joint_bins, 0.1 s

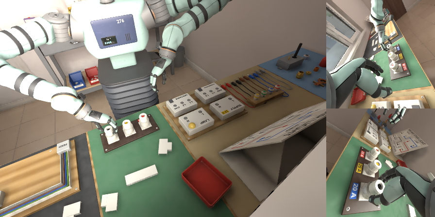R joints 86 63 -102 110 94 -27 3, 449 -128 66, 0 -1 -100, 38 92 -1, 42, tips 13 12 105, 18 66 105, 3 66 105. L joints 98 77 -98 137 75 -43 54, 381 122 174, 1 0 -100, -61 79 -1, 43, tips 12 -12 104, 18 -68 105, 4 -68 105. Torso joints 266. Base. Camera 946 19 584, -71 13 -69, 27 96 -9

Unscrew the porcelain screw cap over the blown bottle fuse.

111 129 148 138 91 102 191 133 128 128 128 128 128 128 128 128 128 129 128 128 128 129 128 128 138 128 128 128 128 128 128 128 128 128 127 128 128 128
